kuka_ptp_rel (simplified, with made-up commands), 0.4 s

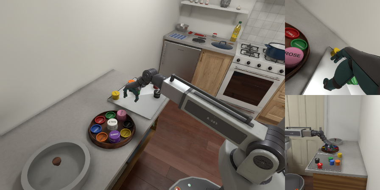R joints 34 94 103 7 -58 -11, 635 -360 945, 0 1 -100, 91 -42 -1, 64, tips 15 8 122, 24 87 123, 6 87 123, -9 32 78, -18 32 70. Torso joints 601. Camera 508 419 1565, 5 -80 -60, -99 -13 9

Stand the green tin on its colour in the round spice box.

PTP_REL {A1 7.64, A2 -0.50, A3 53.8, A4 5.20, A5 -0.78, A6 -8.91}
GRIP(64.3)
